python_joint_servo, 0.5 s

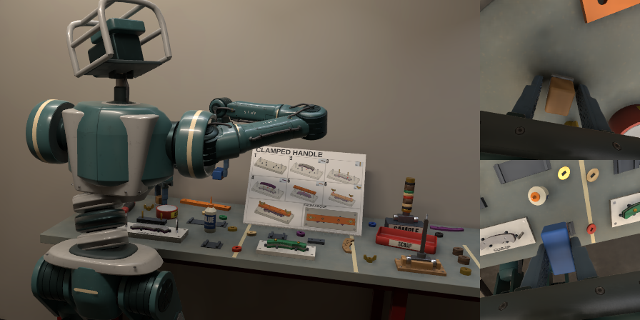R joints 114 63 -97 139 -72 91 -105, 292 -210 1027, 1 0 -100, 1 -100 0, 30. L joints 69 14 -76 59 68 -86 1, 570 91 817, 1 -1 -100, -67 -74 0, 47. Torso joints 383. Base. Camera -1151 -572 1388, 96 20 -21, 21 -98 5
right.servo_j([1.998, 1.098, -1.697, 2.423, -1.263, 1.590, -1.832])
right.gripper.move(0.030)
left.servo_j([1.196, 0.239, -1.322, 1.025, 1.179, -1.497, 0.021])
left.gripper.move(0.047)
torso.move(0.383)
base.move(0.000, 0.000, 0.000)

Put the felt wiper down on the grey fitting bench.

right.gripper.move(0.021)
left.servo_j([1.293, 0.272, -1.259, 1.120, 1.225, -1.646, 0.060])
